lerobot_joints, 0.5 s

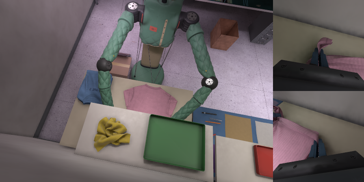R joints 88 15 -145 51 -141 -22 78, 1089 -118 29, 50 60 -63, 73 -68 -7, 4. L joints 82 27 -119 65 31 -31 -90, 1087 227 31, 77 0 -64, 0 -100 0, 5. Torso joints 739. Camera 1159 -45 1434, -38 -3 -93, -18 98 4
{"right_j1.pos": 88.2, "right_j2.pos": 14.5, "right_j3.pos": -145.1, "right_j4.pos": 50.6, "right_j5.pos": -141.4, "right_j6.pos": -22.5, "right_j7.pos": 78.2, "right_grip.pos": 4, "left_j1.pos": 82.1, "left_j2.pos": 26.8, "left_j3.pos": -119.4, "left_j4.pos": 65.1, "left_j5.pos": 30.7, "left_j6.pos": -31.0, "left_j7.pos": -89.7, "left_grip.pos": 4, "t1.pos": 738.9}

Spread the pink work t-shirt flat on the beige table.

{"right_j1.pos": 89.3, "right_j2.pos": 14.6, "right_j3.pos": -146.4, "right_j4.pos": 50.3, "right_j5.pos": -141.5, "right_j6.pos": -23.8, "right_j7.pos": 79.4, "right_grip.pos": 27, "left_j1.pos": 82.8, "left_j2.pos": 27.6, "left_j3.pos": -119.5, "left_j4.pos": 65.8, "left_j5.pos": 31.4, "left_j6.pos": -30.8, "left_j7.pos": -90.4, "left_grip.pos": 32, "t1.pos": 738.9}
